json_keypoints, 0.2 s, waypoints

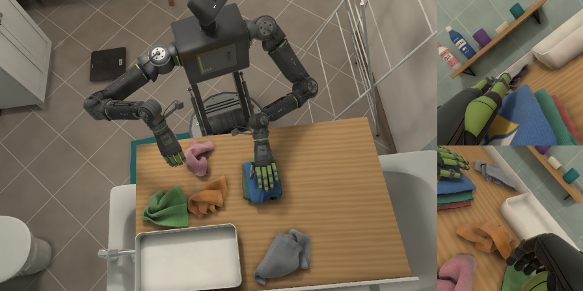R 423 -259 1025, 1 0 -100, 98 20 1, 60, tips 15 9 124, 21 84 125, 4 84 125, -13 85 122, -28 87 109. L 569 30 891, 46 -10 -88, -87 17 -47, 30, tips 56 -104 74, 26 -143 97, 4 -153 102, -17 -145 97, -40 -122 85. Base. Camera 961 -108 2248, -39 1 -92, 28 96 -11
{"right": {"points": [421.6, -259.6, 1144.6, 383.5, -267.2, 1024.3, 461.6, -251.3, 1024.9], "thumb": [15.1, 9.2, 124.4], "index": [20.7, 83.7, 125.2], "middle": [3.8, 84.1, 125.0], "ring": [-12.8, 85.1, 121.6], "little": [-27.6, 87.2, 109.1]}, "left": {"points": [513.3, 42.3, 996.7, 547.2, 34.2, 879.2, 590.0, 25.9, 902.6], "thumb": [55.7, -103.7, 74.1], "index": [26.4, -143.0, 97.0], "middle": [4.3, -153.4, 102.0], "ring": [-17.5, -144.9, 97.4], "little": [-40.0, -122.4, 85.4]}, "base": [0.0, 0.0, 0.000]}

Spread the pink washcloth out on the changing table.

{"right": {"points": [421.7, -259.8, 1144.5, 383.5, -267.4, 1024.2, 461.9, -251.4, 1024.9], "thumb": [15.2, 9.0, 124.4], "index": [20.6, 83.8, 125.2], "middle": [3.8, 84.3, 125.0], "ring": [-12.8, 85.2, 121.6], "little": [-27.5, 87.2, 109.1]}, "left": {"points": [513.7, 42.3, 993.0, 547.6, 34.2, 875.6, 590.3, 25.9, 898.8], "thumb": [55.8, -103.7, 74.2], "index": [26.5, -142.8, 97.3], "middle": [4.5, -152.7, 102.6], "ring": [-17.9, -144.3, 97.9], "little": [-40.1, -122.5, 85.3]}, "base": [0.1, 0.1, 0.000]}
